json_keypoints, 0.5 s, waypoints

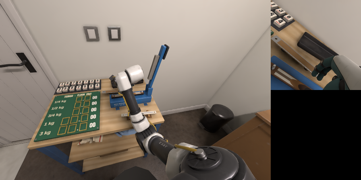R 533 -306 107, 0 0 -100, 93 -36 0, 46, tips 15 16 125, 24 78 125, 6 77 125, -10 40 66, -21 39 59. Base. Head -35 37. Camera 111 -53 555, 59 -45 -67, -56 -82 5
{"arm": {"points": [533.1, -306.3, 226.9, 502.4, -294.3, 106.9, 564.1, -317.7, 106.9], "thumb": [15.0, 16.4, 124.7], "index": [24.1, 77.7, 125.2], "middle": [6.5, 77.2, 125.2], "ring": [-9.8, 40.1, 65.9], "little": [-21.2, 38.7, 59.5]}, "base": [0.0, 0.0, 0.000], "head": [-0.603, 0.646]}

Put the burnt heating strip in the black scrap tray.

{"arm": {"points": [531.5, -309.4, 206.6, 505.6, -299.2, 86.7, 557.1, -318.8, 86.5], "thumb": [15.0, 21.4, 124.7], "index": [24.1, 72.7, 125.2], "middle": [6.5, 72.2, 125.2], "ring": [-9.9, 40.2, 65.6], "little": [-20.9, 38.8, 59.5]}, "base": [0.0, -0.2, 0.000]}
